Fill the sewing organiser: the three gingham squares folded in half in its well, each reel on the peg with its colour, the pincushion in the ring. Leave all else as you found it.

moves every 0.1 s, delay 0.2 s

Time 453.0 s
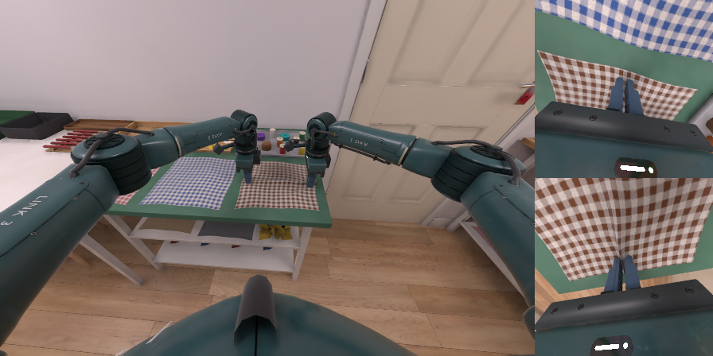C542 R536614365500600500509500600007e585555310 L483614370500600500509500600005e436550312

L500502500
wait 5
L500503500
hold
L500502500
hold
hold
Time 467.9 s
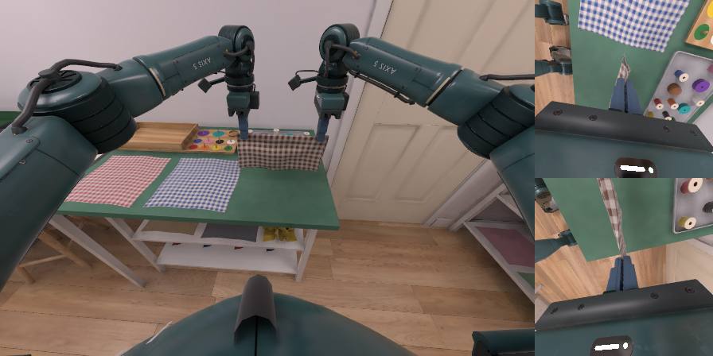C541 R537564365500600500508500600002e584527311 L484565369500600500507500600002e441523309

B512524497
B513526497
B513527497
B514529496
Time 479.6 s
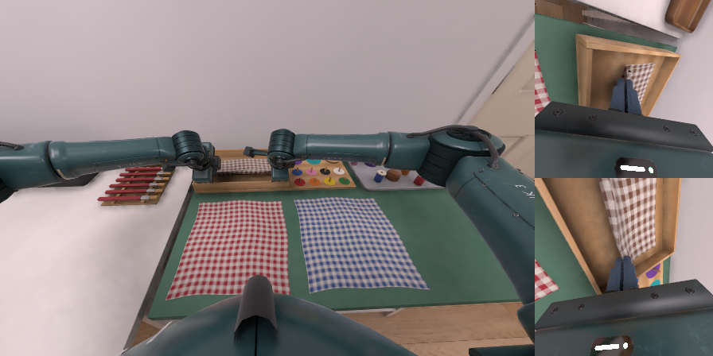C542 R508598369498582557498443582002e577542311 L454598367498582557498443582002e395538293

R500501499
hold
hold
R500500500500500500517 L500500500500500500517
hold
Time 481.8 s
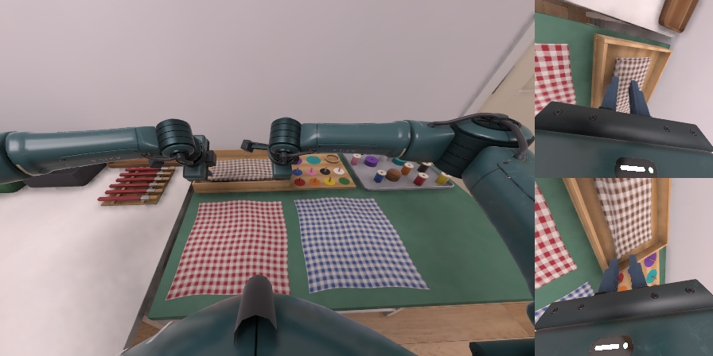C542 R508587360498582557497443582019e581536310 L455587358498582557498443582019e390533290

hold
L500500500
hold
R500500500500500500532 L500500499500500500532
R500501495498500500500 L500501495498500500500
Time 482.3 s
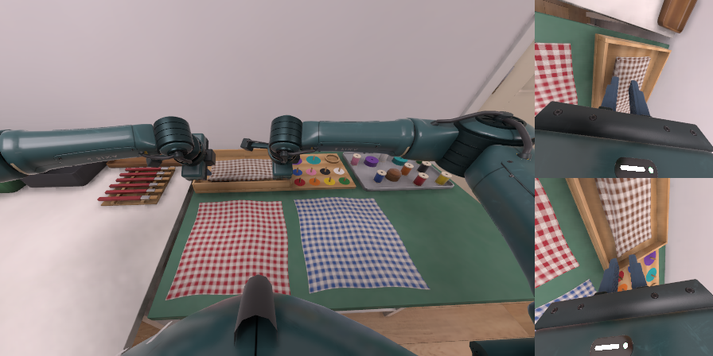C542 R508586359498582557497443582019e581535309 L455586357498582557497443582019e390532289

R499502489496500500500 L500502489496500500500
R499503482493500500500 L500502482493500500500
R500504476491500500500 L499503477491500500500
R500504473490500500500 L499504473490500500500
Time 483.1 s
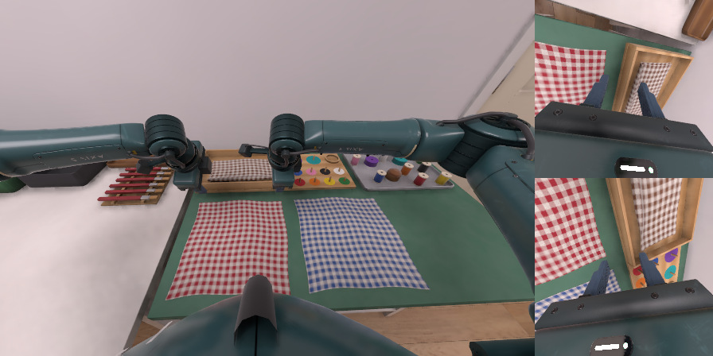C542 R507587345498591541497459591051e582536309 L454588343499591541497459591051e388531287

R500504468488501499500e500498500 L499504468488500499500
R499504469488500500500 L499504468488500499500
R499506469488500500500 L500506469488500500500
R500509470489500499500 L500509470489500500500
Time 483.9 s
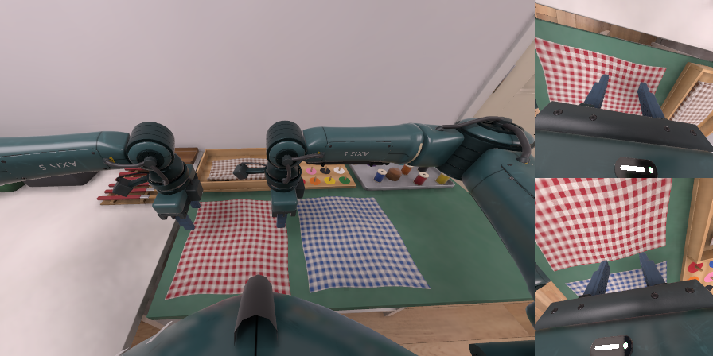C542 R507592317500600508497492600051e581538309 L453592316500600508497492600051e384532283

R499510491497500500500 L499510491497500500500
R500505496498500500500 L500505495
R500501499
hold
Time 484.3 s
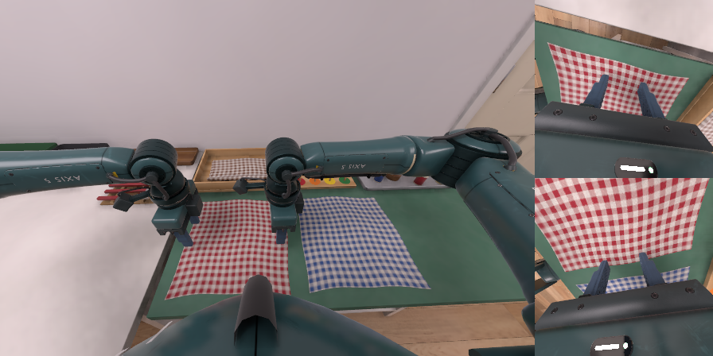C542 R507598311500600501497499600051e581542309 L453598309499600500497500600051e383535283

hold
hold
hold
R500502500 L499502500e500497500
R500505500 L499505501
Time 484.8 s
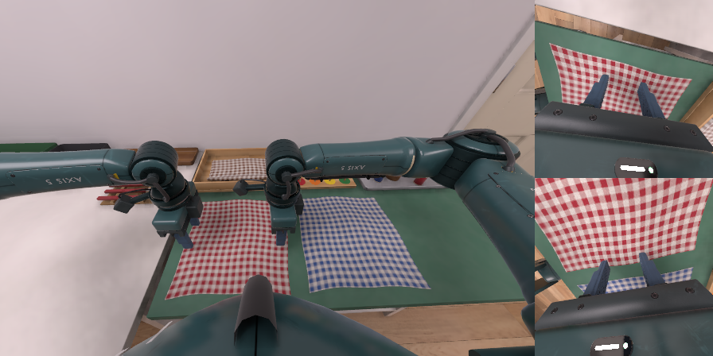C542 R507599311500600500497500600051e581542309 L453599309499600500497500600051e383535283

R500508500 L500508501
R500510500 L500510500
R500510500 L499510500
R500510500 L499509501
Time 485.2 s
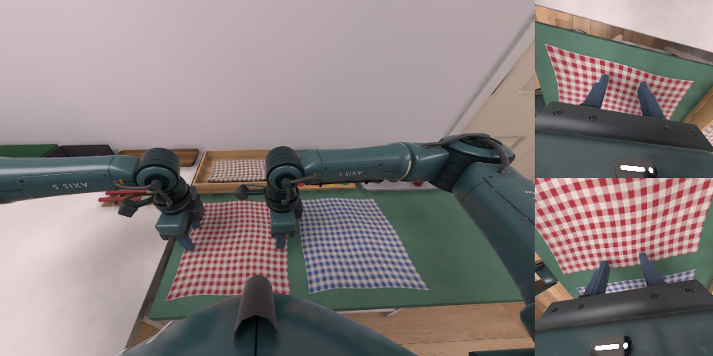C542 R507605310500600500497500600051e582546309 L454605309499600500497500600051e384539283

R500508500 L499507501
R500506500 L500506500
hold
hold
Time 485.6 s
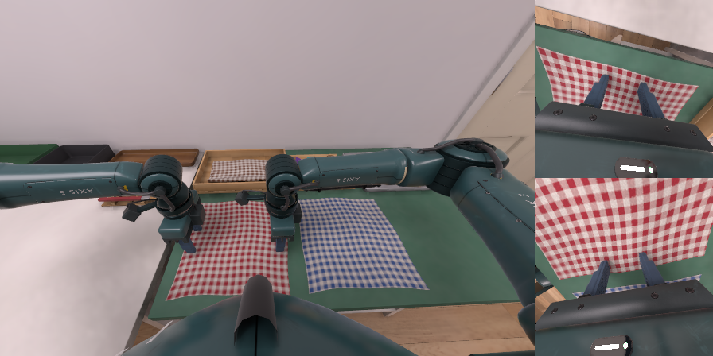C542 R507609310500600500497500600051e582549309 L453608309500600500497500600051e384540283

hold
R500501500 L500500500
R500502500 L500501500
R500503500 L500502500
R500504500 L500503500
L500503500
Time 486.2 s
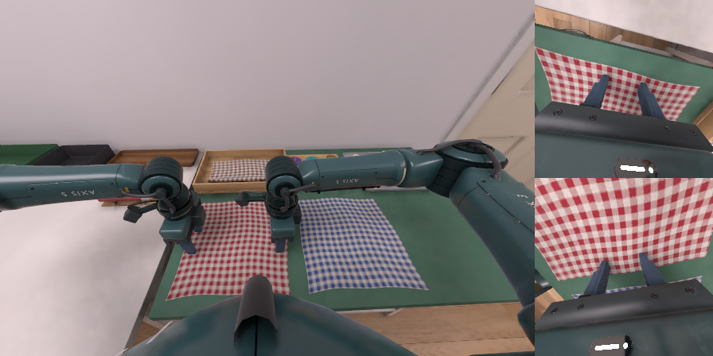C542 R507609310500600500497500600051e582549309 L453609309500600500497500600051e384541283

R500503500
L500503500
hold
hold
hold
L500502500
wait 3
R500503500500500500490 L500503500500500500490
R500503500500500500490 L500503500500500500490
R500503500500500500490 L500503500500500499490
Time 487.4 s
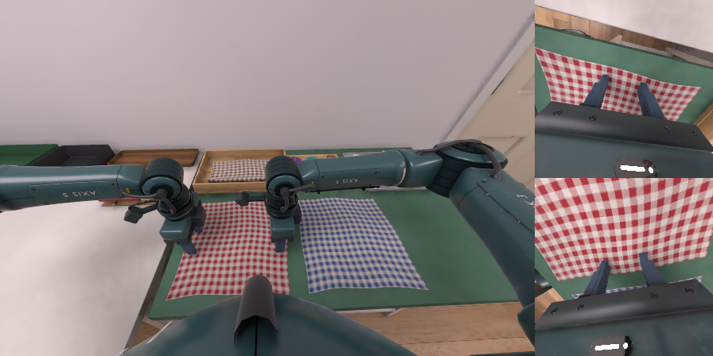C542 R507609310500600500497500600051e582549309 L453610309499600500497500600051e384541283

R500503501500500500490 L499502501500500499490
R500503501500500500490 L499503501500500500490
R500503501501500500490 L500503501500500500490
R501503500500500500490 L500503500500500500490
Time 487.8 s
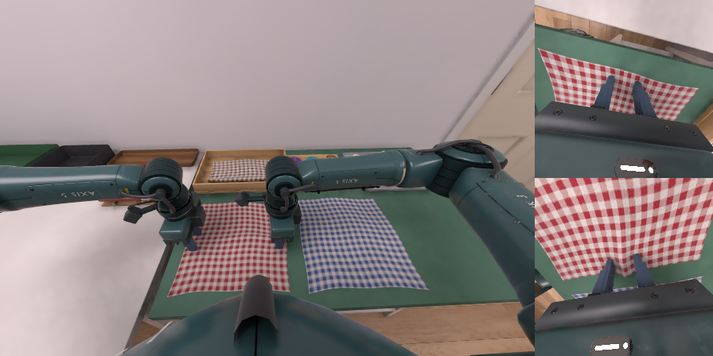C542 R507609311500600499497500600028e582549309 L453610309500600500497500600031e384541283

R501503501500500500490 L500502500500500500490
R500503501500500500491 L500503500500500500490
R500503501500500499493 L500503501500500500493
L500503500500500500494
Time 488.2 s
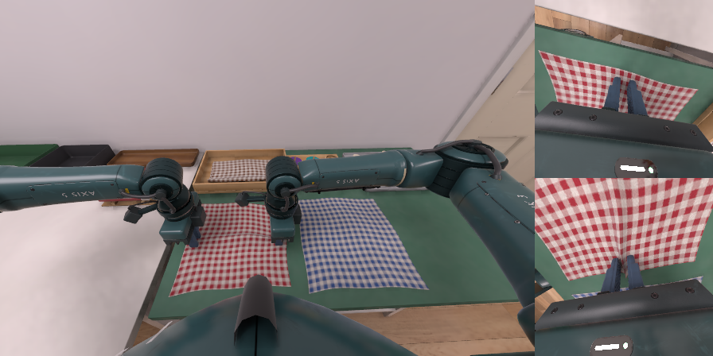C542 R507609310499600500497500600009e582549309 L454610309500600500497500600012e384541283

R501503500500501500495 L500503500500500500495
hold
R501503500500500500500
R501504500
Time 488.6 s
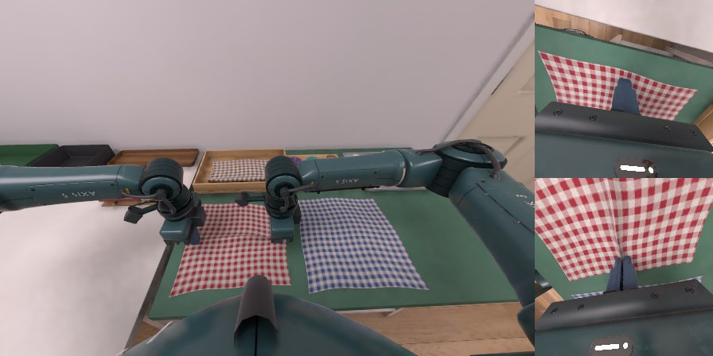C542 R507609311500600500497500600002e582549309 L454610309500600500497500600000e384541283

hold
hold
R501503500
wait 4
L499499501500500500540
L499498501500500500540
L500497500500499500540
L500496500500500500540
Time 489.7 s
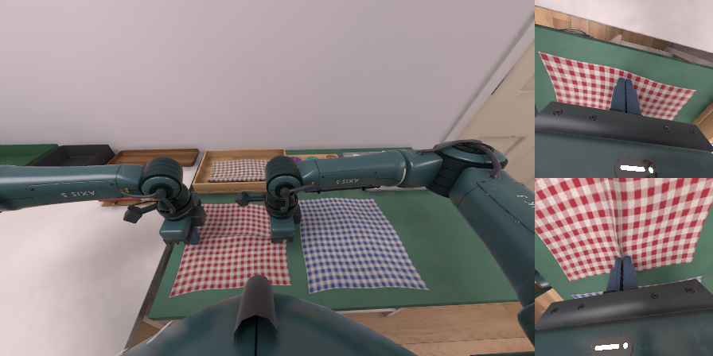C542 R507609310499600500497500600002e582549309 L453609309500600500497500600005e384541283

L500497500500500500532
hold
hold
L500500501
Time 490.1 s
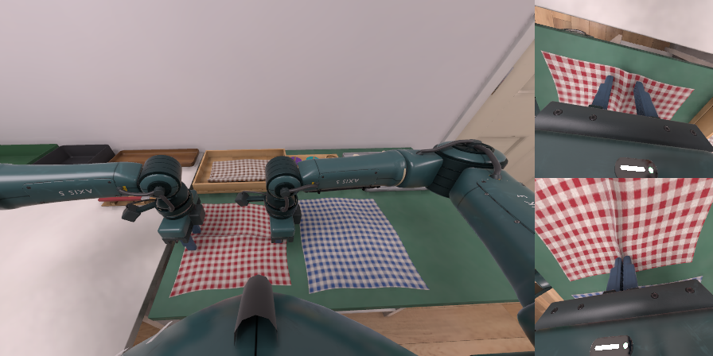C542 R507609310499600500497500600002e582549309 L453608309500600500497500600041e384541282

hold
L500500500
hold
L500502500
L501504500
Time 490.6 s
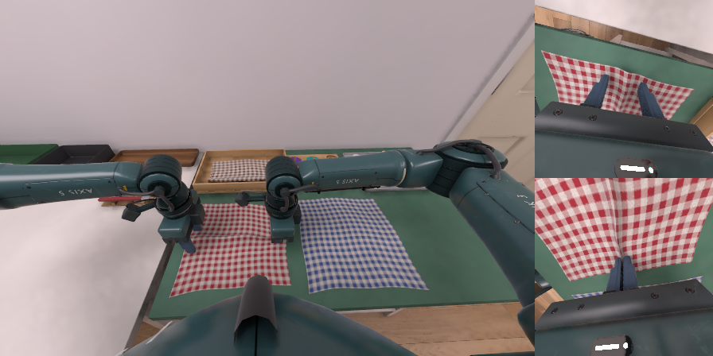C542 R507609310499600500497500600002e582549309 L453608309500600500497500600050e384541282

L501504500
L501504500
L500503500
L500502500
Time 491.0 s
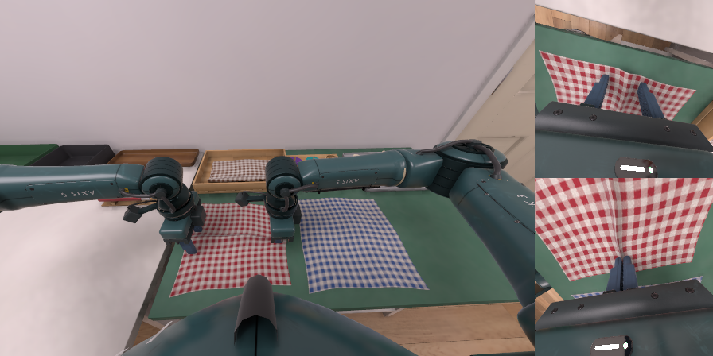C542 R507609310499600500497500600002e582549309 L454609309500600500497500600050e384541283

hold
L500502500
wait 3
L500502500500500500490
L500502500500500500490
L500502500500500500490
L500502500500500500490
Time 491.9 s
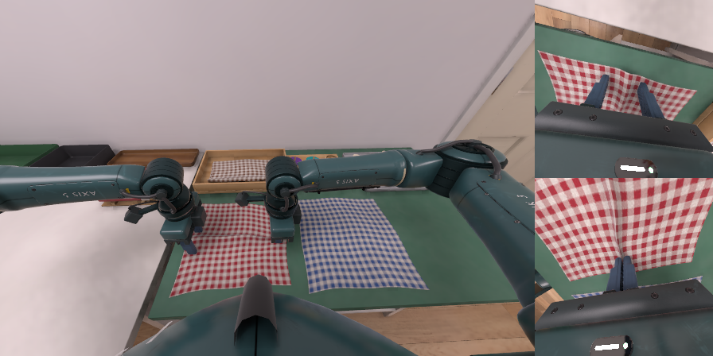C542 R507609311499600500497500600002e582549309 L454610309500600500497500600045e384541283

L500503500500500500490
L500502500500500500490
L500502500500500500490
L500502500500500500490
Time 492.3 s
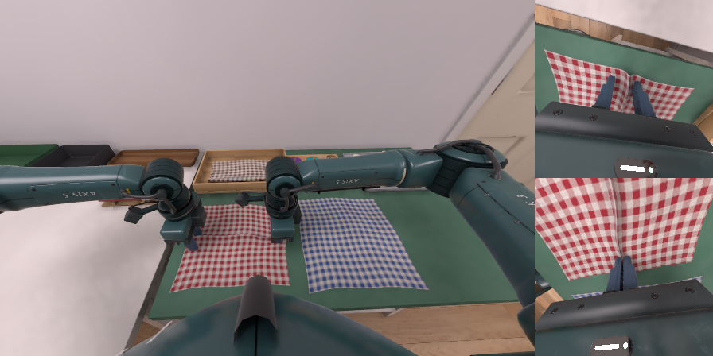C542 R507609311499600500497500600002e582549309 L454610309500600500497500600026e384541283

L500502500500500500490
L500502501500500500494
L500502500500500500494
L500503499
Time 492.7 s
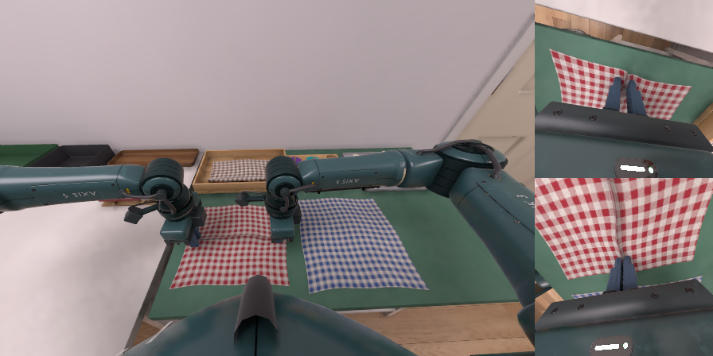C542 R507609311499600500497500600002e582549309 L454610309500600500497500600007e384541283

hold
hold
L500502498
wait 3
L500503499
hold
hold
L500502499
hold
hold
L500503499499500500495
hold
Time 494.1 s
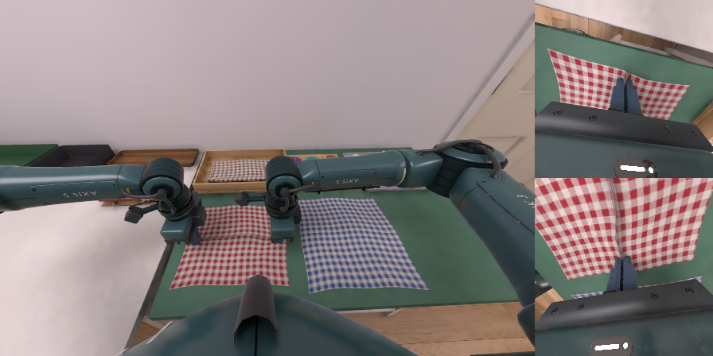C542 R507609310499600500497500600002e582549309 L454610309500600501497499600002e384541283

hold
L500502498
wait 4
R501500500 L500499499
R501495500 L500494499
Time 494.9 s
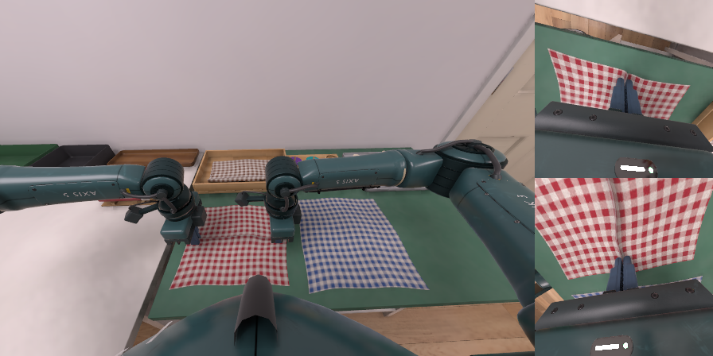C542 R507609310499600500497500600002e582549309 L454610309500600500497500600002e384541283

R500488500 L500487500
R500483500 L500483500
R500481500 L500481500
R500479500 L500479499
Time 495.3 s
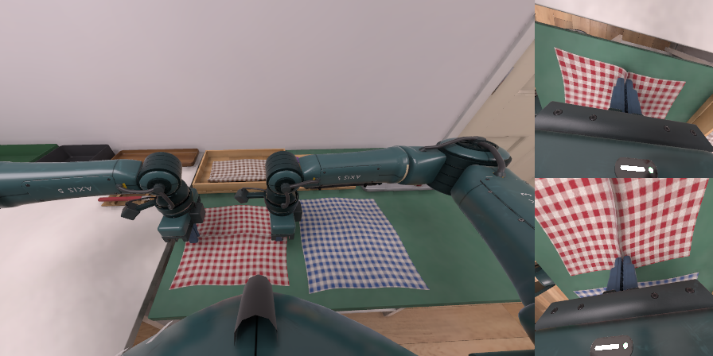C542 R507606310500600500497500600002e582548309 L454606309500600500497500600002e384540283

R500478500 L500478500
R500478500 L500478500
R500478500 L500478500
R500478500 L500478500
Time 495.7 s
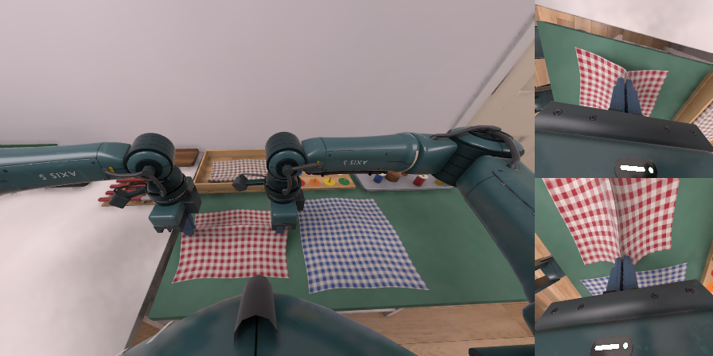C542 R507596310500600500497500600002e582543309 L454596309500600500497500600002e384537282

R500478500 L500478500
R500478500 L500478500
R500478500 L500478500e500487498
R500478501 L500477501
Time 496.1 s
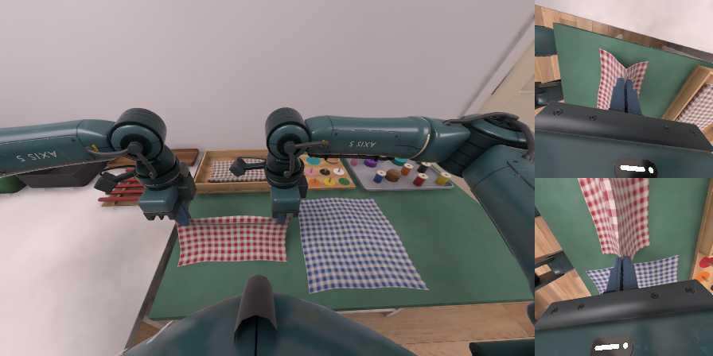C542 R507586310500600500497500600002e582538309 L454586309500600500497500600002e384533281

R500479504501500500500 L500479504501500500500
R500480508502500499500 L500480509502500500500
R500483514503500500500 L500483514503500500500
R500486518504500500500 L500486517504500500500
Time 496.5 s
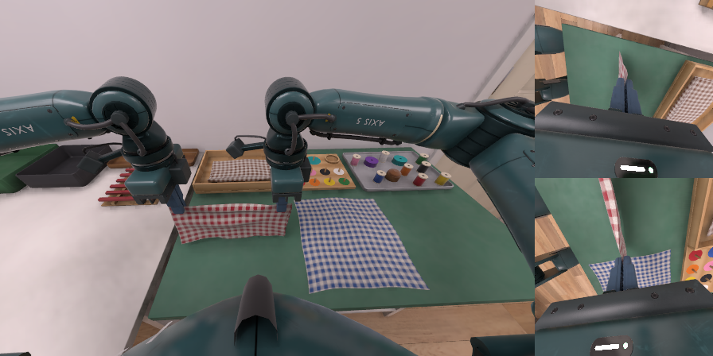C542 R507577312500600501497499600002e581533309 L454576310500600501497499600002e384528281

R500490520505500500500 L500489520505500500500
R500492522505500500500 L500492522505500500500
R500492523505500500500 L500493523505500500500
R500492522505500500500 L500493522506500501500
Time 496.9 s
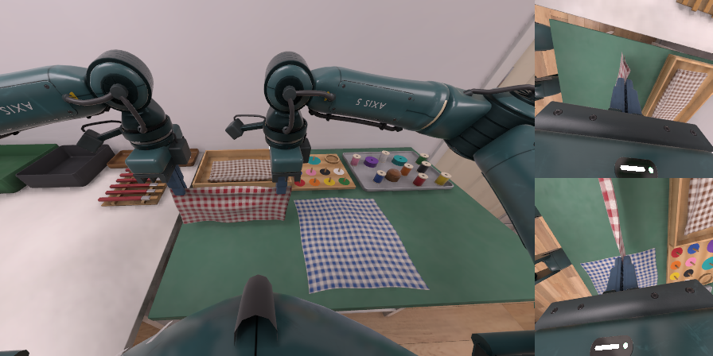C542 R507571320500600507497493600002e580529309 L454570318500600507497493600002e386525282

R500493523506500500500 L500492522506500501500
R500493523506500501500 L500493522505500500500
R500493523505500501500 L500494523505500500500
R500494523505500500500 L500494523505500500500
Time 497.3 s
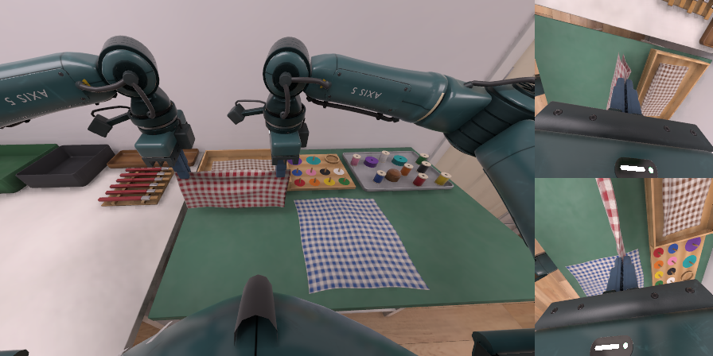C542 R507568330500599515497485599002e580528309 L454567328499599514497486599002e388524284

R500496523505500500500 L500495523505500500500e505494503
R500497523505500500500 L500497523505500500500e506495504
R500498523505500500500 L500498523506500500500
R500499524505500500500 L500500524506500500500
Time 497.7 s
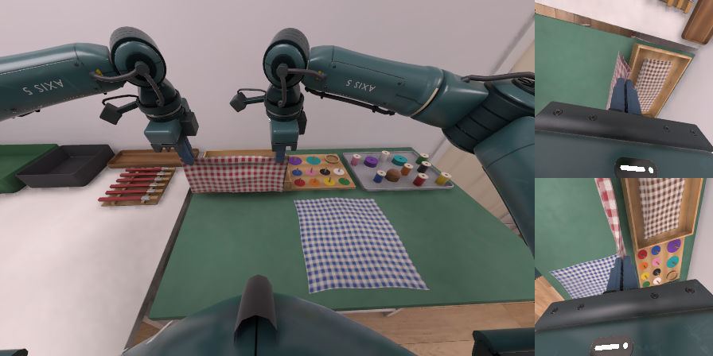C542 R508565340499598521497479598002e578526309 L454565338499598521497479598002e391523286

R500500524505500500500 L500500524505500501500
R500501523505500500500 L500500523505500501500
R500501523505500501500 L500500523505500500500
R500500523505500501500 L499501524505500500500
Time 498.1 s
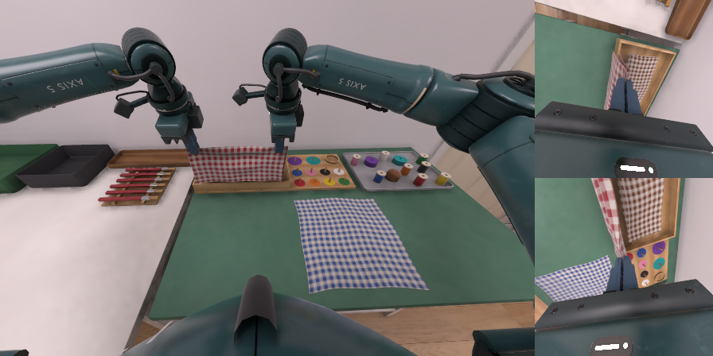C542 R508565351499596528497472596002e577526309 L454565349498596529497471596002e394523289

R500500524505500500500 L499501524505500500500
R500500523506500500500 L500500523505500500500
R500500523506500500500 L500500523505500500500
R500500524505500500500 L500500523505500500500
